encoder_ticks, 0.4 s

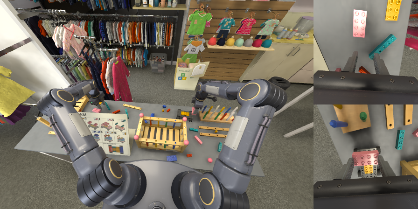R joints 4 48 3 80 -28 55 -67, 560 -230 110, -1 0 -100, -99 14 0, 57. L joints 37 55 14 56 -33 63 -116, 547 506 72, -1 0 -100, 99 -17 -1, 38. Torso joints 541. Base. Camera 50 9 769, 62 6 -78, 10 -100 0
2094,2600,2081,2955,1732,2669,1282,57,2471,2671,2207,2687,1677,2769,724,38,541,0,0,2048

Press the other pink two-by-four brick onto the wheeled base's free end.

2087,2630,2073,2972,1719,2621,1303,45,2527,2728,2215,2558,1689,2811,615,38,541,0,0,2048
